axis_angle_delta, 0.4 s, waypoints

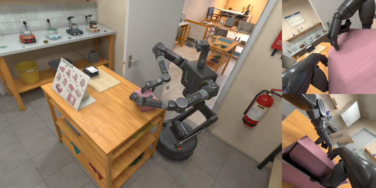R 505 -32 949, 32 -17 -93, 95 1 32, 64, tips 15 8 124, 23 87 125, 7 86 125, -10 41 66, -21 39 60. L 610 -11 889, -12 -36 -93, -13 93 -34, 60, tips 16 -9 125, 23 -84 125, 6 -84 125, -10 -40 66, -21 -39 60. Base. Camera 1031 1009 1807, -33 -73 -60, -94 33 11

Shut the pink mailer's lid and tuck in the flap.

right position: -0.4 0.2 -0.2; rotation: -0.11 0.99 0.00 3.6; gripper: 5.1; thumb: 0.1 0.3 0.0; index: 0.1 -0.4 0.0; middle: 0.0 0.0 0.0; ring: 0.0 0.0 -0.1; little: 0.0 0.0 0.0
left position: 0.0 -0.1 0.0; rotation: 0.10 0.50 0.86 0.2; gripper: 5.8; thumb: 0.2 -0.2 0.0; index: 0.0 0.1 0.0; middle: 0.0 0.0 0.0; ring: 0.0 0.0 0.0; little: 0.0 0.0 -0.1
base: 0.0 0.0 0.0
